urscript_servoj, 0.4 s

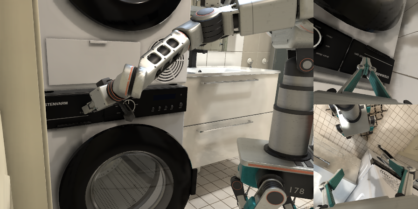R joints 113 2 -86 95 -108 114 -124, 414 63 1060, 0 0 -100, 0 100 0, 144. L joints 82 0 118 59 124 90 46, 793 438 798, 77 -43 -47, 41 90 -15, 0. Torso joints 259. Camera 369 1180 1014, 23 -95 -23, -97 -24 3
servoj([1.9661, 0.0432, -1.5007, 1.6584, -1.8820, 1.9843, -2.1594]) # right
rq_move(0) # right
servoj([1.4334, -0.0066, 2.0649, 1.0232, 2.1667, 1.5733, 0.8108]) # left
rq_move(255) # left
set_torso([0.259])

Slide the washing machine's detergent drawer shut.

servoj([1.9666, 0.0423, -1.5007, 1.6571, -1.8817, 1.9847, -2.1600]) # right
servoj([1.4234, -0.0141, 2.0604, 1.1558, 2.0397, 1.7649, 0.8183]) # left
